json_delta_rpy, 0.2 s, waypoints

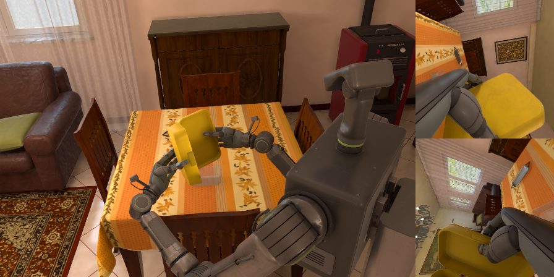R 679 -179 417, 59 78 20, 79 -51 -34, 2, tips 18 44 147, 25 63 149, 5 63 148, -15 62 145, -33 64 131. L 645 12 431, -39 -84 38, -82 51 27, 114, tips 21 25 141, 26 -127 147, 5 -127 149, -15 -126 145, -33 -126 121. Camera -134 777 1214, 54 -64 -55, -79 -61 -5

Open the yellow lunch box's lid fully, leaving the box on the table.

{"right": {"position": {"x": -0.4, "y": -0.4, "z": 0.4}, "rotation": {"roll": 0.2, "pitch": 0.0, "yaw": 0.3}, "grip": 0.00, "thumb": {"thumb_x": 4.1, "thumb_y": 30.2, "thumb_z": -12.9}, "index": {"index_x": -0.9, "index_y": -16.9, "index_z": -7.8}, "middle": {"middle_x": 1.1, "middle_y": -7.5, "middle_z": -4.0}, "ring": {"ring_x": 1.0, "ring_y": -6.5, "ring_z": -3.1}, "little": {"little_x": 1.5, "little_y": -3.5, "little_z": -1.5}}, "left": {"position": {"x": -0.2, "y": 0.7, "z": 0.7}, "rotation": {"roll": -0.3, "pitch": 0.0, "yaw": -0.3}, "thumb": {"thumb_x": -6.4, "thumb_y": -16.4, "thumb_z": 4.0}, "index": {"index_x": 0.5, "index_y": 17.5, "index_z": 4.0}, "middle": {"middle_x": 0.9, "middle_y": 10.5, "middle_z": 1.0}, "ring": {"ring_x": 0.1, "ring_y": 6.6, "ring_z": 1.5}, "little": {"little_x": 0.4, "little_y": 5.6, "little_z": 3.3}}}
